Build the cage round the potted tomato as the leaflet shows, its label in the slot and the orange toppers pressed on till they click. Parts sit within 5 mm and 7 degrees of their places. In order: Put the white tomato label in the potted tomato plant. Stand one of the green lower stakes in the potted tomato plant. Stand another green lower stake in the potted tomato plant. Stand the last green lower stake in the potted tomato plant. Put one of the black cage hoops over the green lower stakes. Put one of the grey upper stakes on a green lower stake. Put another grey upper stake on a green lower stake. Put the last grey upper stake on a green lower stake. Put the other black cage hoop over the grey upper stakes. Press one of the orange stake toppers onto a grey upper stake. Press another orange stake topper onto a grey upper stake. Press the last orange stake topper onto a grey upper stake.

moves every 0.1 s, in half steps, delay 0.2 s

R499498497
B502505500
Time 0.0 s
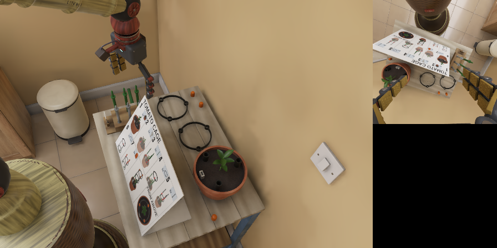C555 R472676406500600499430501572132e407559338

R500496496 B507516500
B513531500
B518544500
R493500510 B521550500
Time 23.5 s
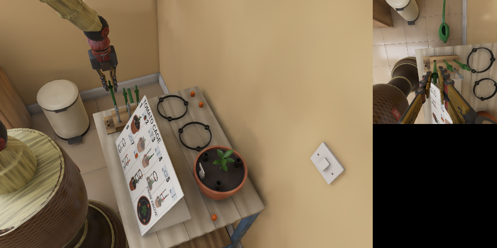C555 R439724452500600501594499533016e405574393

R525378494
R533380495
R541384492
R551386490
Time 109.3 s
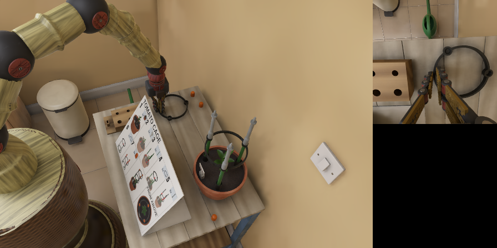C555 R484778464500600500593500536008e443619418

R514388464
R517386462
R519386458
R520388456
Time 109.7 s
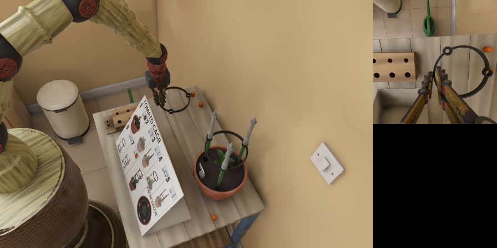C555 R486757458501600501593499536008e439603409

R521390452
R522390451
R525390448
R526392446
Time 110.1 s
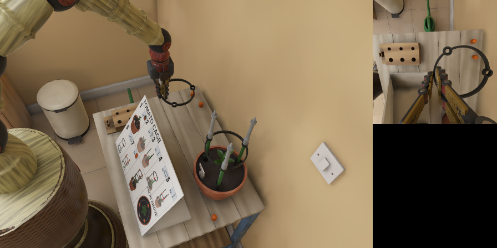C555 R490736450501600501593499536008e434589398

R525396443497502501500
R528396442
R529396441
R530398437
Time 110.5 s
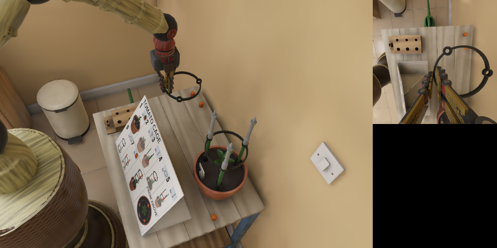C555 R495715440501600501593499536008e429579386

R529400434
R531404431
R534406430
R535410426500502500500
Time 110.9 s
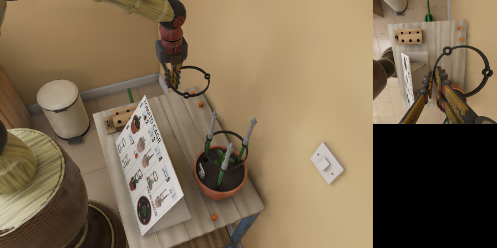C555 R501695427500600500594500535008e424571376

R537412422
R538418419
R540422415
R542432411
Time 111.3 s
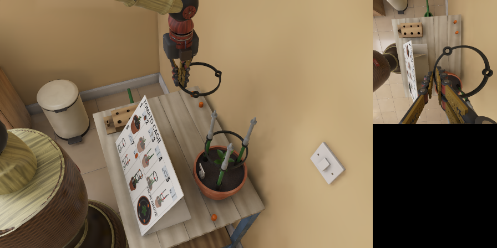C555 R509678413500600501594499534008e421567368

R544440406
R545454399
R548464397498502499500
R548486397
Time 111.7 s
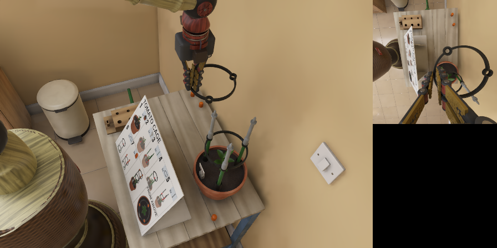C555 R517665395500600501594500534008e422565362

R547504398
R539524412
R530534432
R516534459
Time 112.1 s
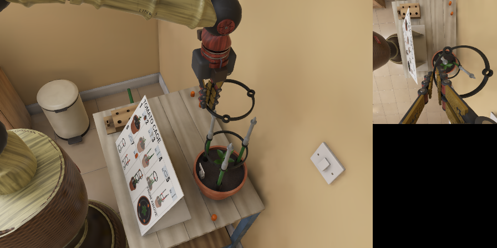C555 R527664374499600501594500534008e428568356

R506526481
R499512493
R496502498498500499500
hold
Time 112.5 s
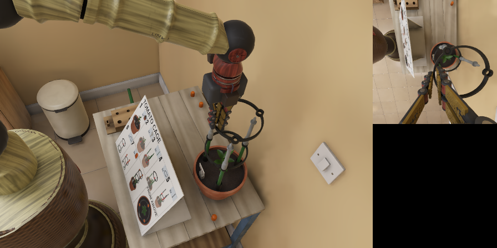C555 R531670366500600501594500534008e431569355

hold
hold
hold
hold
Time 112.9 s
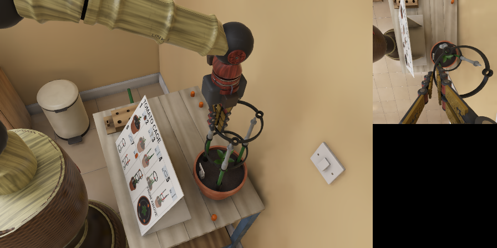C555 R531671366500600500594500534008e431569355

R495496502
R494496504
hold
R496496500
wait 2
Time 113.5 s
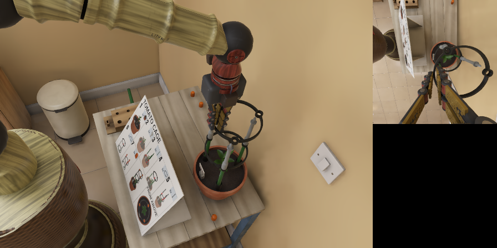C555 R531671367500600500594500534008e431569355

R496500505
R493506510
R492516512
R491524509
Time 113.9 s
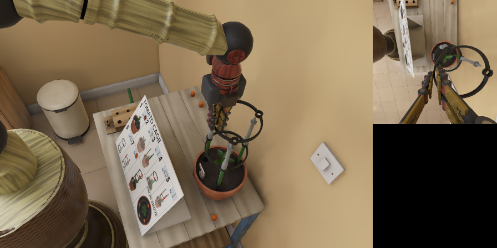C555 R531671367500600500594500534008e431569355

R494526504501498498500
R497524501
R497522501
R497524501
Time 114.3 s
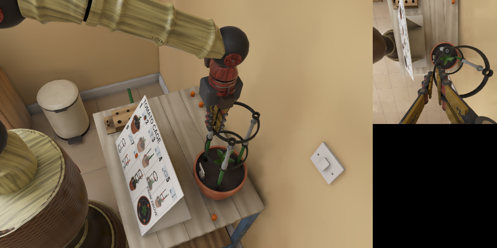C555 R530676369500600500594500534008e432570356

R496520500
R496514500
Re515496505
hold
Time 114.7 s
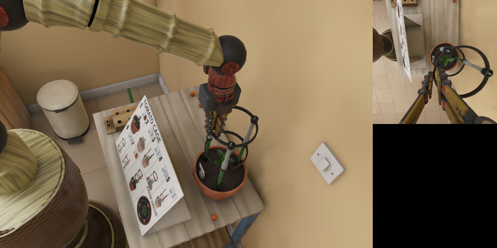C555 R530681369500600500594500534008e433571356

hold
hold
R496498498500500500540
hold
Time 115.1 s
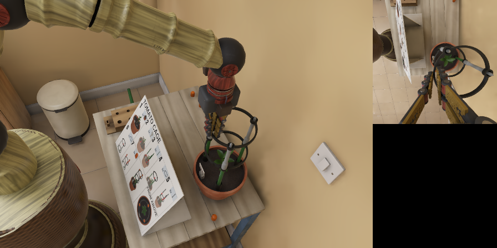C555 R530682369500600500594500534008e434571356

hold
hold
R497496501
R497496501
hold
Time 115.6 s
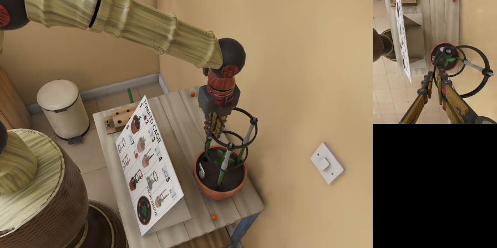C555 R530682369500600500594500534012e434571356

hold
hold
hold
R496494500
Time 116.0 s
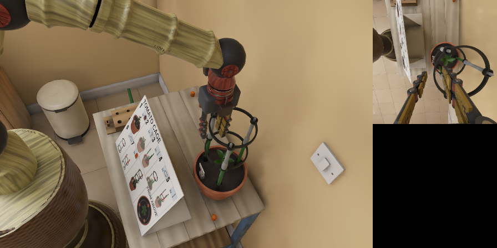C555 R530682369500600500594500534048e434571356

R496482500
R495470498
R486458478
R474458456502500501500
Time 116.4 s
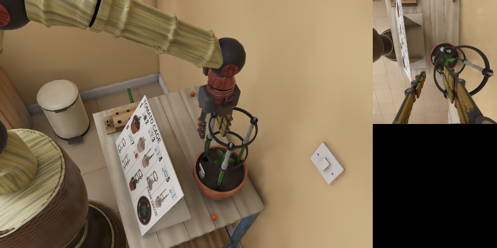C555 R530680369500600500594500534048e433570356

R466476428504500502500
R467506411505500502500
R479544410507500503500
R495570419509500504500
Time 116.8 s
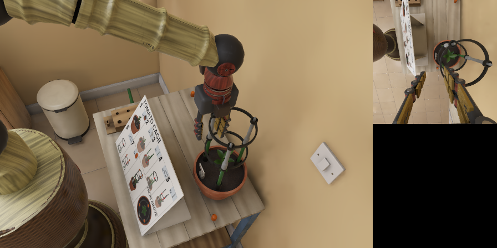C555 R525675359500600502594499535048e427567351

R506588433509500504500
R513596442509500504500
R517600453509500504500
R522602460510500502500
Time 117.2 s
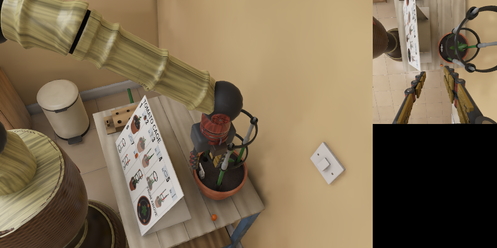C555 R525690343497600509594500534048e436573344

R525602468510500502500
R527604473510500502500
R527606479510500502500
R527608484510502502500
